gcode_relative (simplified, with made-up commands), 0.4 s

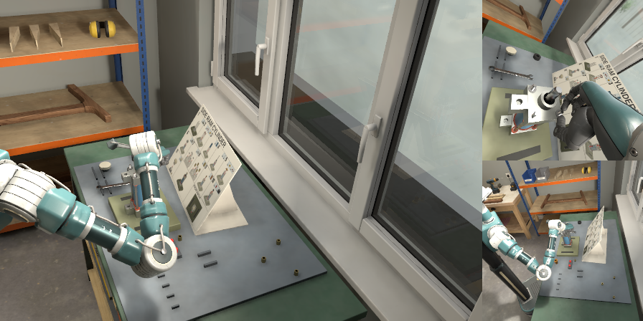R 522 -205 987, 8 3 -100, 96 28 8, 4, tips 18 33 107, 19 58 108, 6 45 63, -10 43 56, -22 42 50. Base. Camera -576 -924 1920, 78 29 -56, 39 -92 6

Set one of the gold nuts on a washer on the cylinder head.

G91 G1 X0.0 Y-0.5 Z42.9 A0.0 B0.0 C0.0 S11.7
M100 (thumb) -0.1 -3.6 -0.1
M100 (index) -1.1 6.9 0.0
M100 (middle) 0.0 -0.3 5.8
M100 (ring) 0.2 -2.5 5.8
M100 (little) 0.6 -3.3 5.2
